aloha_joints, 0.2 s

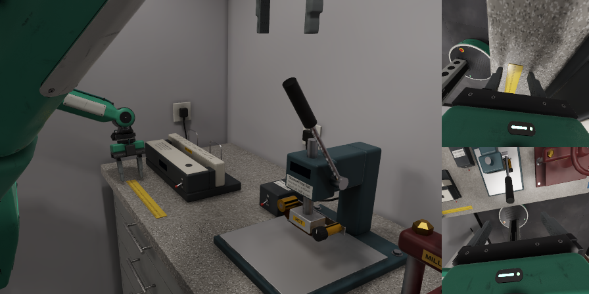R joints 143 24 -118 81 -44 98 -133, 561 -139 501, 0 0 -100, 0 -100 0, 110. L joints 95 82 -118 89 105 -66 91, 487 579 2, 1 -23 -97, 100 1 1, 55. Torso joints 726. Camera 168 -620 493, 47 83 -30, 87 -50 0
[1.655, 1.438, -2.053, 1.561, 1.832, -1.145, 1.596, 0.50, 2.504, 0.428, -2.056, 1.409, -0.760, 1.704, -2.315, 1.00, 0.726]

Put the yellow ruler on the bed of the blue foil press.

[1.646, 1.437, -2.056, 1.569, 1.829, -1.132, 1.603, 0.50, 2.503, 0.428, -2.056, 1.409, -0.760, 1.704, -2.315, 1.00, 0.726]
